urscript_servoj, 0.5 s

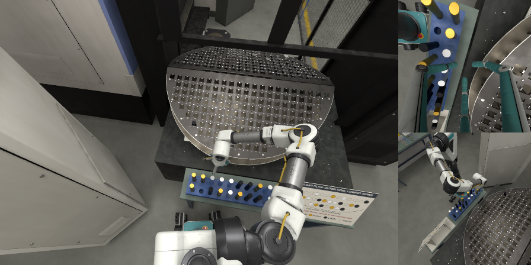R joints 88 37 -124 105 -107 56 -78, 424 -132 223, 7 -1 -100, 89 -45 7, 43, tips 0 -28 199, 25 14 199, -25 14 199. Torso joints 503. Base. Camera 42 -10 1366, 48 -1 -88, -4 -100 0
servoj([1.5432, 0.6406, -2.1686, 1.8328, -1.8715, 0.9821, -1.3654])
rq_move(192)
set_thumb([0.000, -0.028, 0.199])
set_index([0.025, 0.014, 0.199])
set_middle([-0.025, 0.014, 0.199])
set_torso([0.503])
set_base([0.000, 0.000, 0.0000])

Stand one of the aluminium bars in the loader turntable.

servoj([1.4296, 0.7414, -2.1712, 1.8990, -1.9589, 0.9674, -1.3634])
rq_move(191)
set_base([0.000, 0.000, 0.0001])
